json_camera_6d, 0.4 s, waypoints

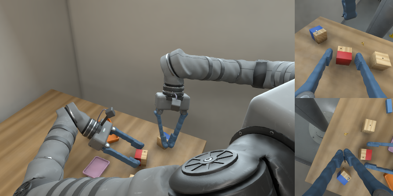R 65 144 776, -7 96 27, -99 -3 -17, 1. L -37 191 824, 83 52 22, -15 58 -80, 62. Camera 672, 3 -81 -58
{"right": {"position": [0.065, 0.144, 0.776], "rotation": [0.152, 0.276, -0.949, -0.986, -0.029, -0.166], "gripper": 0.001}, "left": {"position": [-0.037, 0.191, 0.824], "rotation": [0.540, -0.633, -0.555, -0.148, 0.577, -0.803], "gripper": 0.062}}

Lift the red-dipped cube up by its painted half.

{"right": {"position": [0.036, 0.100, 0.755], "rotation": [-0.053, 0.230, -0.972, -0.936, -0.351, -0.032], "gripper": 0.000}, "left": {"position": [-0.037, 0.202, 0.832], "rotation": [0.544, -0.635, -0.548, -0.148, 0.571, -0.808], "gripper": 0.022}}
